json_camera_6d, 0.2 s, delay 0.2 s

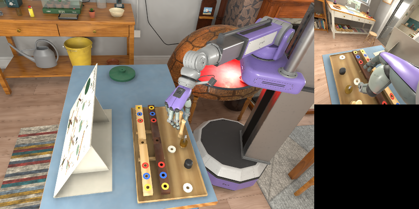R 91 65 792, 12 83 55, -71 46 -54, 43, tips 15 19 122, 24 76 123, 6 77 123, -9 32 79, -18 32 70. Camera 730, 8 -74 -67
{"arm": {"position": [0.091, 0.065, 0.792], "rotation": [0.697, 0.326, -0.638, -0.707, 0.461, -0.537], "gripper": 0.043, "thumb": [0.015, 0.019, 0.122], "index": [0.024, 0.076, 0.123], "middle": [0.006, 0.077, 0.123], "ring": [-0.009, 0.032, 0.079], "little": [-0.018, 0.032, 0.070]}}

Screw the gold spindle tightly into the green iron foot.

{"arm": {"position": [0.115, 0.096, 0.824], "rotation": [0.833, 0.384, -0.399, -0.553, 0.528, -0.645], "gripper": 0.043, "thumb": [0.014, 0.018, 0.122], "index": [0.024, 0.076, 0.123], "middle": [0.006, 0.076, 0.123], "ring": [-0.009, 0.031, 0.078], "little": [-0.018, 0.033, 0.071]}}
